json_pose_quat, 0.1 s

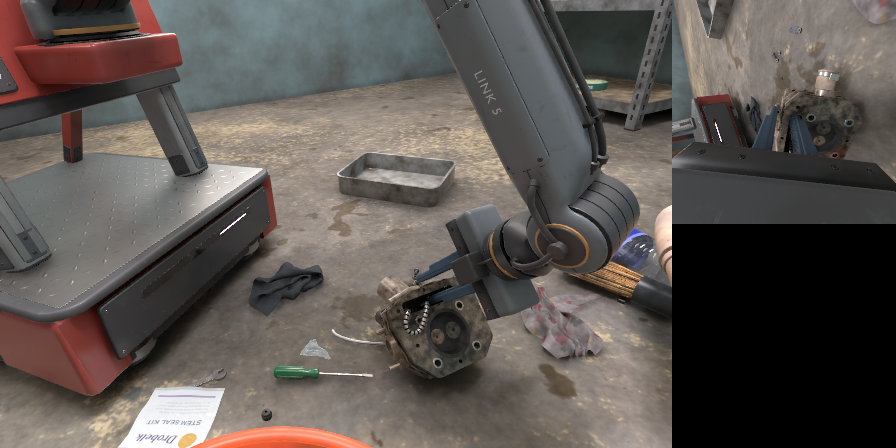R 696 29 116, -57 42 -71, 52 -49 -70, 24. Camera 781 -487 509, -36 80 -47, 92 38 -7
{"arm": {"position": [0.696, 0.029, 0.116], "rotation": [0.334, -0.842, -0.381, 0.186], "gripper": 0.024}}

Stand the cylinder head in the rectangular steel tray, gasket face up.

{"arm": {"gripper": 0.000}}
